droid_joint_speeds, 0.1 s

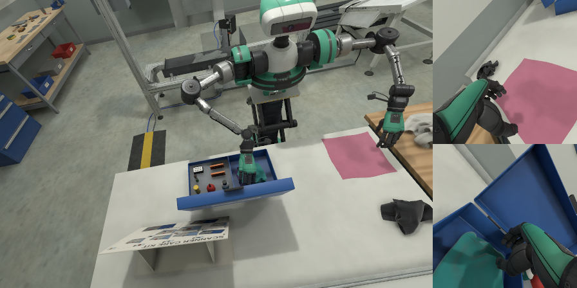R joints 106 64 -124 116 -157 57 -99, 544 -283 919, 26 -22 -94, 96 -1 26, 30, tips 15 24 124, 21 69 125, 4 69 125, -12 70 122, -27 71 109. L joints 50 91 -54 113 89 -44 -2, 462 360 953, 1 -1 -100, -91 41 -1, 72, tips 15 -3 125, 21 -90 126, 4 -90 125, -12 -91 122, -27 -89 109. Torso joints 280. Base. Camera 974 -364 1781, -62 -4 -78, 12 98 -14

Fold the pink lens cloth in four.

[0.12, 0.07, 0.06, 0.12, 0.15, 0.09, -0.14, 0.69, 0.000, 0.000, 0.000, 0.000, 0.000, 0.000, 0.000, 0.000, 0.000, 0.000, 0.000, 0.000, 0.000, 0.000, 0.000, 0.00, 0.00, 0.00, 0.00, 0.00, 0.00, 0.00, 0.24, 0.000, 0.000, 0.000, 0.000, 0.000, 0.000, 0.000, 0.000, 0.000, 0.000, 0.000, 0.000, 0.000, 0.000, 0.000, 0.000, 0.000, 0.000, 0.00]
